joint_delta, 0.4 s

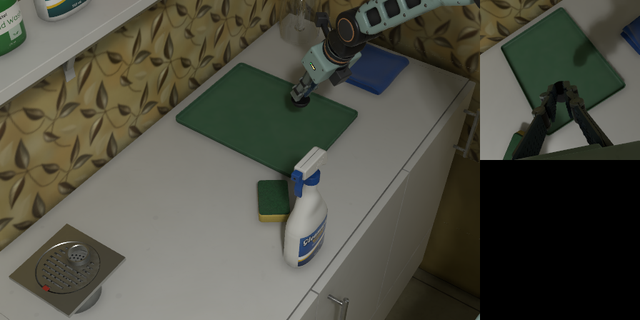R joints 19 37 4 97 -1 16 -3, 665 -173 154, 49 -11 -87, -23 -97 -1, 15. Torso joints 427. Base. Camera -2 780 1078, 48 -53 -70, -75 -66 -1

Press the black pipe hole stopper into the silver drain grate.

R418485510504486516513485
